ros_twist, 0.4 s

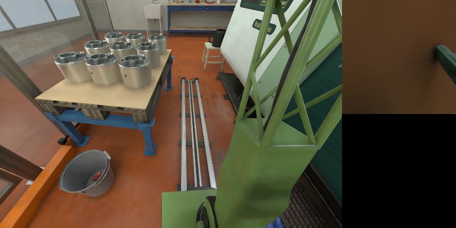R 645 68 1541, -23 40 89, -51 73 -46, 104. Base. Head -3 44. Camera 22 191 1089, 72 -4 -69, -5 -100 0

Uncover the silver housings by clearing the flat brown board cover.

twist: {linear: {x: -0.106, y: -0.037, z: 0.013}, angular: {x: 0.03, y: -0.01, z: 0.20}}
gripper: {position: 0.104}
cmd_vel: {linear: {x: 0.000, y: 0.000}, angular: {z: 0.000}}
head: {pan: 0.00, tilt: 0.00}
